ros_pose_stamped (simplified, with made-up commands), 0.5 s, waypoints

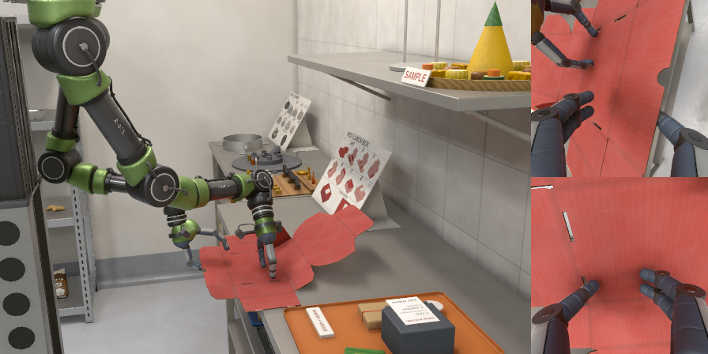R 537 -39 880, 8 1 -100, 2 100 1, 56, tips 0 -37 145, 12 36 146, -12 35 146. L 398 70 882, 71 -30 -64, -69 -11 -71, 70, tips 0 44 146, 12 -43 147, -12 -43 147. Base. Camera 195 -1541 1571, 21 94 -27, 97 -23 -3
right_pose: {position: {x: 0.5371, y: -0.0386, z: 0.8802}, orientation: {x: 0.012, y: 0.999, z: 0.006, w: 0.041}}
right_gripper: {position: 0.0555}
right_thumb: {thumb_x: 0.0000, thumb_y: -0.0371, thumb_z: 0.1455}
right_index: {index_x: 0.0115, index_y: 0.0357, index_z: 0.1464}
right_middle: {middle_x: -0.0115, middle_y: 0.0353, middle_z: 0.1463}
left_pose: {position: {x: 0.3983, y: 0.0704, z: 0.8820}, orientation: {x: -0.633, y: 0.647, z: -0.393, w: 0.162}}
left_gripper: {position: 0.0700}
left_thumb: {thumb_x: 0.0000, thumb_y: 0.0441, thumb_z: 0.1456}
left_index: {index_x: 0.0115, index_y: -0.0430, index_z: 0.1469}
left_middle: {middle_x: -0.0115, middle_y: -0.0430, middle_z: 0.1469}
base: {forward: 0.0000, left: 0.0000, turn_left: 0.000}

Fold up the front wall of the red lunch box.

right_pose: {position: {x: 0.5358, y: -0.0393, z: 0.8702}, orientation: {x: 0.013, y: 0.999, z: 0.008, w: 0.042}}
right_gripper: {position: 0.0405}
right_thumb: {thumb_x: 0.0000, thumb_y: -0.0321, thumb_z: 0.1454}
right_index: {index_x: 0.0115, index_y: 0.0355, index_z: 0.1478}
right_middle: {middle_x: -0.0115, middle_y: 0.0352, middle_z: 0.1465}
left_pose: {position: {x: 0.4267, y: 0.0703, z: 0.9439}, orientation: {x: -0.631, y: 0.650, z: -0.393, w: 0.160}}
left_gripper: {position: 0.0601}
left_thumb: {thumb_x: 0.0000, thumb_y: 0.0435, thumb_z: 0.1456}
left_index: {index_x: 0.0115, index_y: -0.0433, index_z: 0.1469}
left_middle: {middle_x: -0.0115, middle_y: -0.0433, middle_z: 0.1469}
base: {forward: 0.0001, left: -0.0004, turn_left: 0.000}
